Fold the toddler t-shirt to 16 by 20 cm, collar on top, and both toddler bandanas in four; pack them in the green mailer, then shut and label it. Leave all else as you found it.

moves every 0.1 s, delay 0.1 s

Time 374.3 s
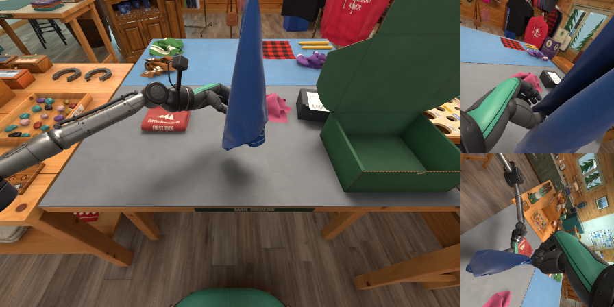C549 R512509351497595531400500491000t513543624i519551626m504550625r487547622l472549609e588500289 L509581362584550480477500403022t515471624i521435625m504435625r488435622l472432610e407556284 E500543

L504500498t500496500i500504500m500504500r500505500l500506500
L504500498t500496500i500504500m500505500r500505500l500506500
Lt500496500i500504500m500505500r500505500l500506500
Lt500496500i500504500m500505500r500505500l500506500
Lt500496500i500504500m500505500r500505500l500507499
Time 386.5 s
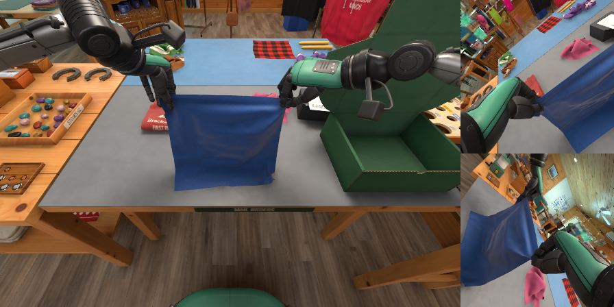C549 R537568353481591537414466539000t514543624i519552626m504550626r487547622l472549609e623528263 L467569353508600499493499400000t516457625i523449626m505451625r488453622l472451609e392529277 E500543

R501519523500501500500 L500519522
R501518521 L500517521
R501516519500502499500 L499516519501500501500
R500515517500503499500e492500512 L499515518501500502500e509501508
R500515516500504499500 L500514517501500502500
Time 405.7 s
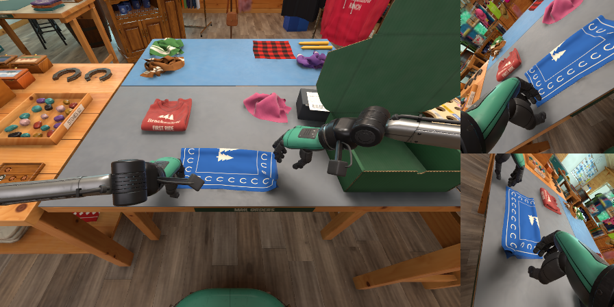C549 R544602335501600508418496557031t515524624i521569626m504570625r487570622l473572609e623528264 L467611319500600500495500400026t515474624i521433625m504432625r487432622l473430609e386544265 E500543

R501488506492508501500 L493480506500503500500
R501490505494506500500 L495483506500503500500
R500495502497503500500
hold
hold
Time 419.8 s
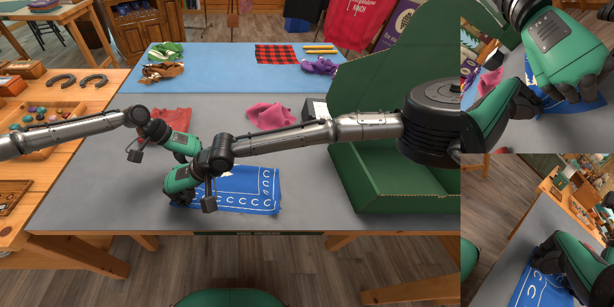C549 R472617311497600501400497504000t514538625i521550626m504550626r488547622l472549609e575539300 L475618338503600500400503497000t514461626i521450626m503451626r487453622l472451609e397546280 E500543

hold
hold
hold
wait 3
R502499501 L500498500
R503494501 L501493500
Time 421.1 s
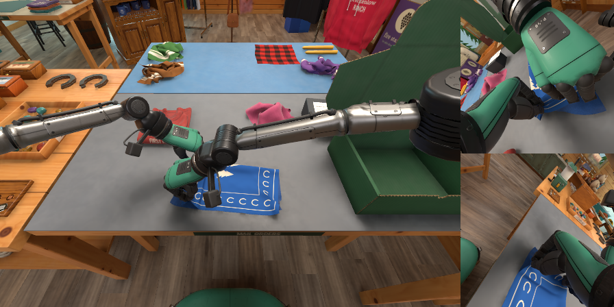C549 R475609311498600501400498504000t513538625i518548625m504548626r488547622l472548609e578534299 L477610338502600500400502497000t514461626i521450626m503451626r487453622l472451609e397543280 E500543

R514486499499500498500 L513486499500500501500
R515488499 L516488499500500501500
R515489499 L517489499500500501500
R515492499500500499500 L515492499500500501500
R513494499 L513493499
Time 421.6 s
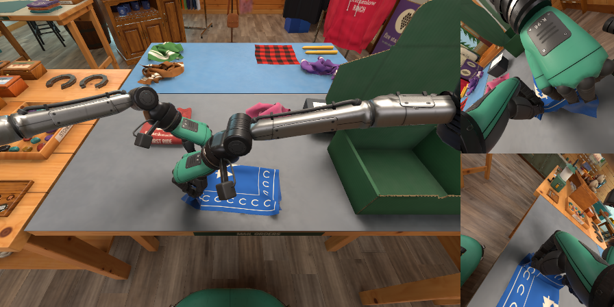C549 R482604311499600500400499504000t513538625i518548625m504548626r488547622l472548609e585531297 L484605337500600500400500496000t514461626i521449626m503451626r487453622l472451609e400541283 E500543

L508497499
R502499500 L503499500
R500500500
hold
hold
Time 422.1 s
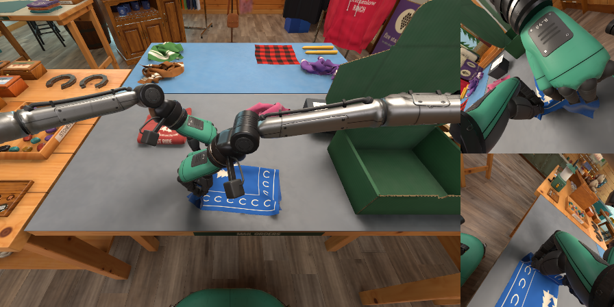C549 R484603311500600500400500504000t513538625i518548625m504548626r488547622l472548609e587530296 L486604337500600500400500497000t514461626i521449626m503451626r487453622l472451609e401541284 E500543

hold
R504500499 L504500499
R508500499 L509500499
R512500499 L514500499
R515501500 L515501500
R516501499e513498494 L516501500e510497508
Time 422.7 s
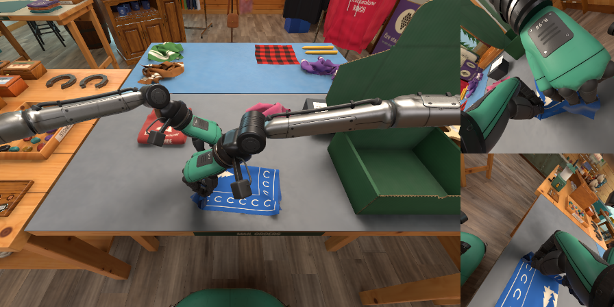C549 R488604310500600500400500504000t513538625i518548625m504548626r488547622l472548609e591530294 L491604337500600500400500497000t514461626i521449626m503451626r487453622l472451609e404541286 E500543

R517501499e514497493 L518501499
R518501499 L520501499
R520502499 L521502499
R521502499 L522502499
R522503499 L522502499500501500500
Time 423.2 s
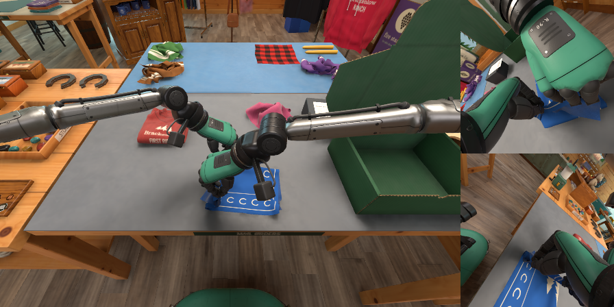C549 R499604310500600500400500504000t513538625i518548625m504548626r488547622l472548609e599530290 L502605337500600500400500497000t514461626i521449626m503451626r487453622l472451609e410541290 E500543

R522503499500501500500 L523503498
R522503499500502500500 L524503499501502500500
R522504500 L524504499
R522505500500501499500e515499487 L523504499500501500500e519500509
R522505499500501499500e514499487 L523505498500501500500
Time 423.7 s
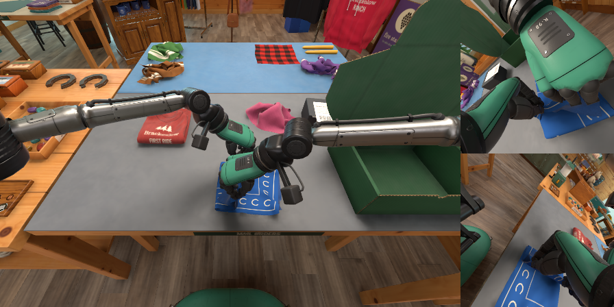C549 R509606310500600500400500506000t513538625i518548625m504548626r488547622l472548609e607531283 L512607336500600500400500499000t514461626i521449626m503451626r487453622l472451609e419543295 E500543

R521505499e513501487 L522505499
R520507499e513503487 L521507498
R518508499e512503488 L519508499
R517508499e510503489 L518508499
R516508499e510503489 L517508499
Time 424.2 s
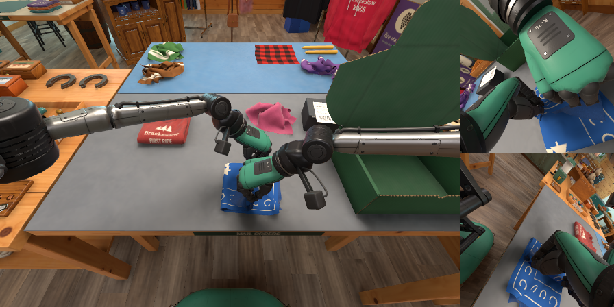C549 R519610309500600500400500507000t513538625i518548625m504548626r488547622l472548609e614532277 L523611336500600500400500500000t514461626i521449626m503451626r487453622l472451609e428544297 E500543

R514508499e507504491 L515508499
R513508499e506503492 L514508499
R511507500e506501493 L512507499
R509506500 L510506499
R505504500 L505504500
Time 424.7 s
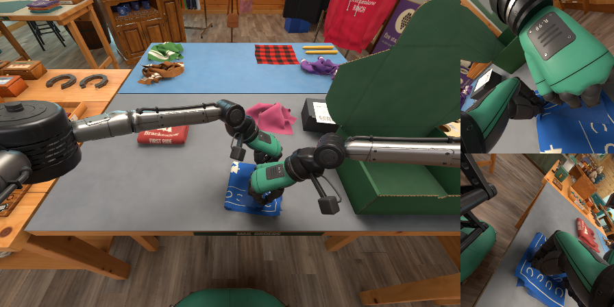C549 R525614309500600500400500507000t513538625i518548625m504548626r488547622l472548609e617533273 L530615335500600500400500500000t514461626i521449626m503451626r487453622l472451609e434546299 E500543

hold
hold
R500499500
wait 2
Rm500495497l500501500 L501500500m502507496
R501500500t504516494i503496498m500501498r499505500l499505501 L502501500t502483494i499505498m501501498r500494500l499495501
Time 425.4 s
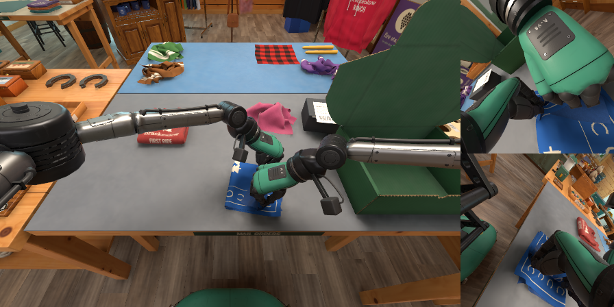C549 R526614309500600500400500507000t513538625i518548625m504548625r488547622l472549609e617534272 L530615335500600500400500500000t515461626i521449626m503451626r487453622l472451609e434546299 E500543

R502501500t503499498i503508501m500512500r500511500l499515501 L503501500t501500498i500491501m501489499r499487500l499487501
R503500499t502488499i502517500m501517500r499522502l500519500 L503501500t500512498i500485500m500483499r500480500l500481500
R503500499t501484500i501519501r500516500l501515499 L503501500t501514498i500482500m500486499
R503499499t500488501i501516500m500510500 L503500499i500489498m500489500r501490500l501493499
R502499499i501508499r501503499l501504500 L503500499t500506500i500494499m500495500l501496499
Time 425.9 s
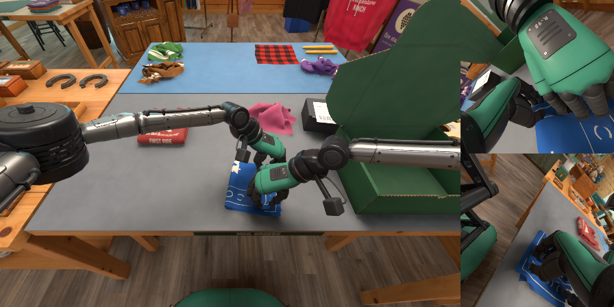C549 R527614309500600500400500507026t515526624i521568626m504567625r487568622l472569609e618534271 L532615335500600500400500500026t515474624i521433626m504433625r487432622l472432609e436547299 E500543

R502498500i500502499 L504500499l501497500
R502499500 L504500499
R502499500 L505500499
R500498500 L506500499
R499496500 L507500499
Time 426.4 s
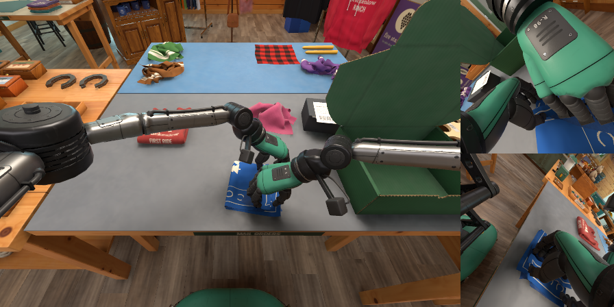C549 R528614309500600500400500507028t515525625i521568625m504569625r488569622l473571610e618533271 L534616335500600500400500500029t515475624i521432625m504432625r488431622l473429609e438547299 E500543

R498494500 L509500499
R497493501 L511500499
R496492501 L512499499
R496492501 L512499499
R495492501 L513500499
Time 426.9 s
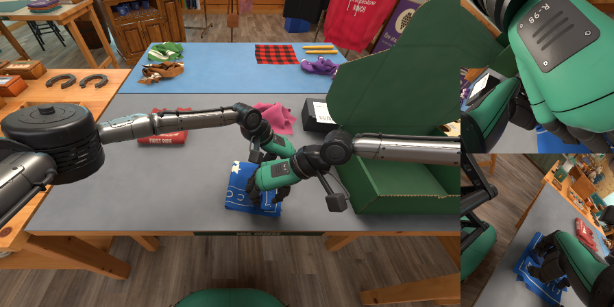C549 R526610309500600500400500507028t515525625i521568625m504569625r488569622l473571610e618532271 L539616334500600500400500500029t515475624i521432625m504432625r488431622l473429609e443548299 E500543

R494492501 L512500499
R494492501500501500500 L511500499
R494493500500502499500 L509499499
R494495500500502498500 L507500499
R493495500500502497500 L504499500500500500500
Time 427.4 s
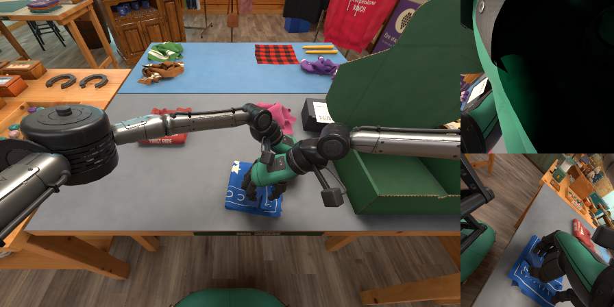C549 R523607310502600500400502509028t515525625i521568625m504569625r488569622l473571610e616531273 L544616334500600500400500500029t515475624i521432625m504431625r488431622l473429609e447548299 E500543

R492495501500502497500 L501497501500499500500
R491494500499501497500 L499494502500498500500
R491495500499501498500e492493509 L495490504500497500500e494490502
R491495500500502498500 L493486505500497500500
R491496500500502498500 L490481507500497500500
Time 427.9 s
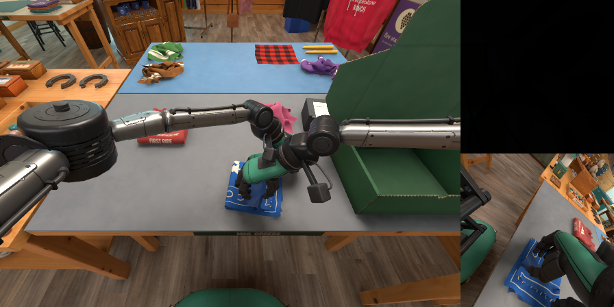C549 R519605310506600499401506512028t515525625i521568625m504569625r488569622l473571610e613528277 L543612336500600500400500496029t515475624i521432625m504431625r488431622l473429609e446545300 E500543

R490496500500502497500 L489479507500497500500
R489496501 L487477509500497500500
R489496500500501498500 L487477509500497500500
R493497500500501498500 L491485506
hold
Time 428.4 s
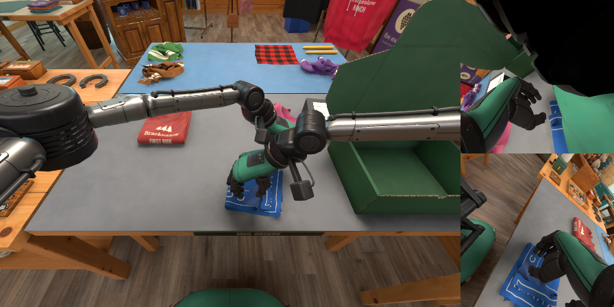C549 R515603310510599499402510514028t515525625i521568625m504569625r488569622l473571610e609527282 L538602340500600501400500491029t515475624i521432625m504431625r488431622l473429609e440541301 E500543

R500500500500500500500
R501500499 L500500499
hold
hold
hold
R499502501 L493500500500501500500
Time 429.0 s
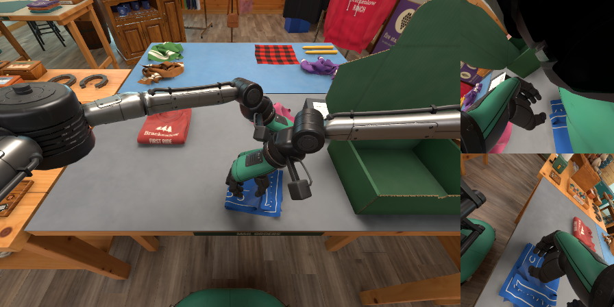C549 R515603310510599499402510514028t515525625i521568625m504569625r488569622l473571610e609527282 L537602339500600500400500492029t515475624i521432625m504431625r488431622l473429609e440540301 E500543

R499504502500500499500 L486500499500502501500
R499506503500500498500 L479501498500503502500e485497499
R498506503500500497500 L477501497500504503500e485496498
R499507503499500497500 L476503497500505503500e484499497
R499508503499500497500 L476504497499505503500e485500497
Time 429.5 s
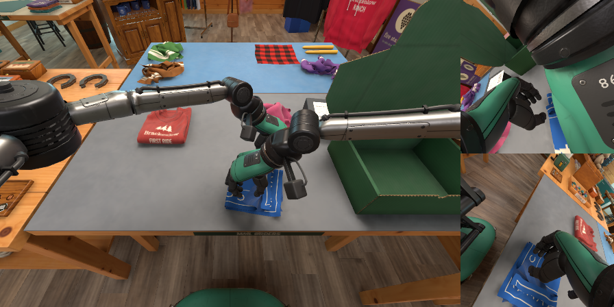C549 R514606311514599498402514514028t515525625i521568625m504569625r488569622l473571610e606527284 L528603339497600501400497497029t515475624i521431625m504431625r488431622l473429609e433540300 E500543

R500510502500500497500 L477506496499505504500
R499509502500500497500 L480506497500506504500
R499509501 L484507496500506504500
R500509501 L488509496500506503500
R501509500 L492511496500505503500
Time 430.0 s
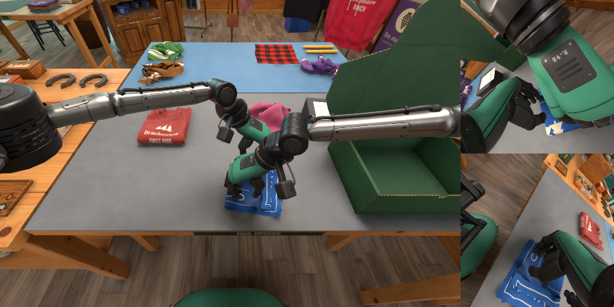C549 R514610312517598497403518514028t515525625i521568625m504569625r488569622l473571610e604528286 L519606337491600501401491506029t515475624i521431625m504431625r488431622l473429609e428540298 E500543

R501509500 L496513497500503503500
R501509500e499500501 L498516497500502503500
R501508500 L498518497500502502500
R500506501 L499517497500502501500
R501505500 L500515497500501501500
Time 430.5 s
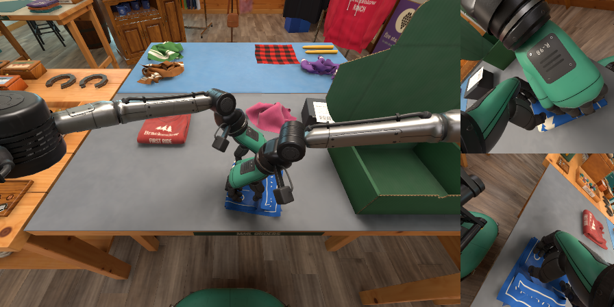C549 R515614312517598497403518514028t515525625i521568625m504569625r488569622l473571610e603530287 L516613335487599501401487511029t515475624i521431625m504431625r488431622l473429609e430544298 E500543

R505503499 L504508498
R510501498 L508503498
R513500499 L511500499
R513500499 L511500499
R512500498 L510500498e508497502
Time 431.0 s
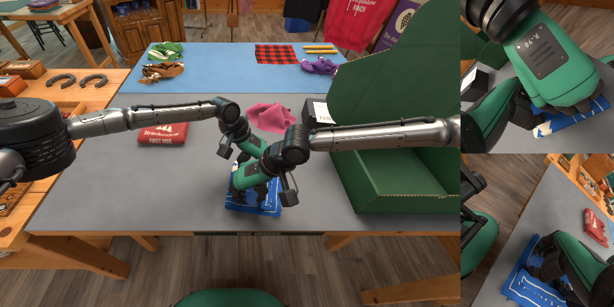C549 R519616312517598498402517514028t515525625i521568625m504569625r488569622l473571610e606530284 L520617335486599502402486512029t515475624i521431625m504431625r488431622l473429609e433545299 E500543

R512500498 L509500498
R512500498 L510499499
R513500499 L511500498
R513500498 L510500498
R513500499 L510500498
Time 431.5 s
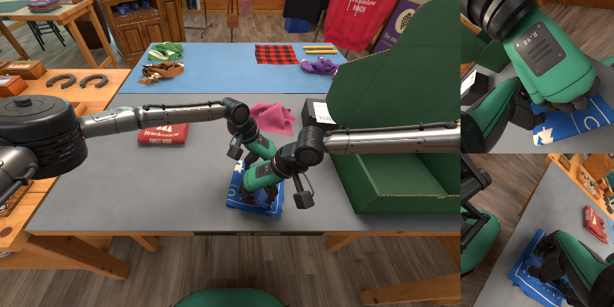C549 R525616311517598498403517514028t515525625i521568625m504569625r488569622l473571610e611530280 L525617334486599502402486512029t515475624i521432625m504431625r488431622l473429609e437545300 E500543

R512500498 L510499499
R512499498 L510499499
R512499498 L510499498
R512500499 L510500498
R512500499 L510500499
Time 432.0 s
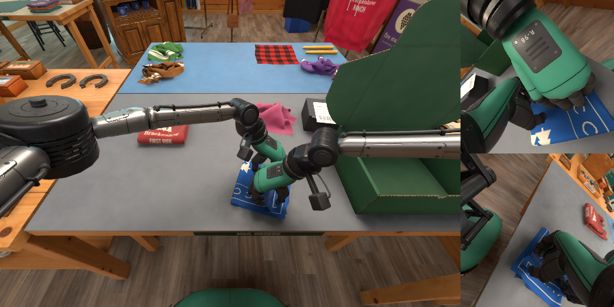C549 R532616311517598498403517514028t515525625i521568625m504569625r488569622l473571610e615531275 L530617333486599502402486512029t515475624i521432625m504431625r488431622l473429609e442545300 E500543

R512500498 L510500499
R512499498 L510499498
R512499498e507497491 L510499498
R513499499e507496491 L510499498
R512500499 L510500499
